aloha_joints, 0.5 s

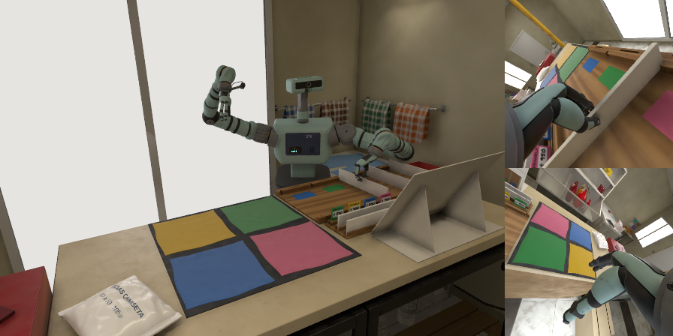R joints 107 85 -43 92 -138 135 164, 441 -332 348, 0 0 -100, 100 0 0, 81, tips 13 -10 103, 18 89 104, 3 90 105. L joints 40 70 -11 113 126 -94 11, 445 259 57, 1 -3 -100, -49 87 -3, 4, tips 12 -30 104, 18 -47 105, 3 -46 105. Torso joints 265. Base. Camera 1919 14 589, -94 -15 -31, -15 99 -5
[0.701, 1.227, -0.191, 1.971, 2.195, -1.647, 0.186, 0.05, 0.012, -0.030, 0.104, 0.018, -0.047, 0.105, 0.003, -0.046, 0.105, 1.863, 1.482, -0.759, 1.603, -2.411, 2.359, 2.855, 1.00, 0.013, -0.010, 0.103, 0.018, 0.089, 0.104, 0.003, 0.090, 0.105, 0.265, 0.000, 0.000, 0.000]

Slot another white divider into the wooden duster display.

[0.679, 1.213, -0.193, 1.972, 2.170, -1.635, 0.171, 0.00, 0.013, -0.036, 0.103, 0.018, -0.043, 0.104, 0.003, -0.043, 0.104, 1.863, 1.481, -0.760, 1.602, -2.412, 2.359, 2.855, 1.00, 0.013, -0.010, 0.103, 0.018, 0.089, 0.104, 0.003, 0.090, 0.105, 0.265, 0.000, 0.000, 0.000]
